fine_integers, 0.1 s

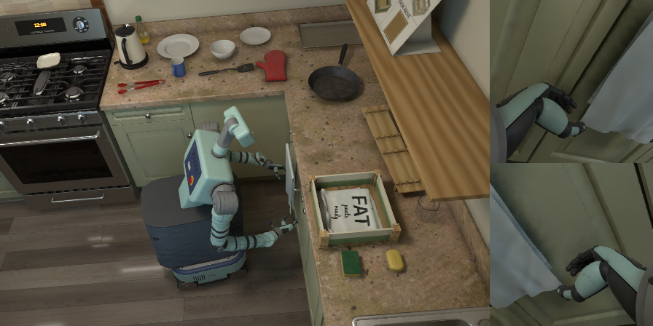R 500 -109 444, 39 89 -22, 92 -40 0, 29, tips 12 19 104, 18 60 105, 4 60 105. L 543 177 445, 9 -97 -22, -100 -10 -1, 28, tips 13 -19 104, 18 -60 105, 3 -59 105. Base. Camera 110 -1339 2421, 9 65 -76, 97 -21 -7
49976,-10921,44378,-16973,-11125,-13573,2852,1236,1864,10406,1752,5960,10486,351,5992,10502,54316,17686,44465,14507,-13234,11606,2751,1260,-1937,10430,1791,-5958,10486,315,-5938,10474,0,0,0

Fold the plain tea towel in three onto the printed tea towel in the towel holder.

50089,-10967,44364,-16975,-11130,-13574,2857,1244,1851,10407,1751,5963,10484,353,5995,10498,54640,17528,44399,14537,-13268,11619,2757,1269,-1921,10432,1791,-5960,10484,317,-5941,10471,2,-22,-1
